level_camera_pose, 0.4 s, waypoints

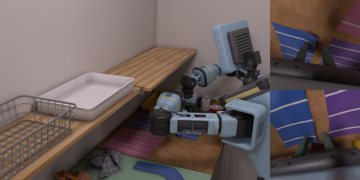R 306 808 1858, -2 100 -4, -91 0 42, 40. L 230 808 1681, 10 97 24, -92 0 38, 40. Base. Camera 842, 0 33 94, 100 0 0
R576702715498600496409500542040 L558702670510597524408500538040 B500500500

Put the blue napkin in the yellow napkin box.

R577707715498600496410500543040 L558707670509597523407500537040
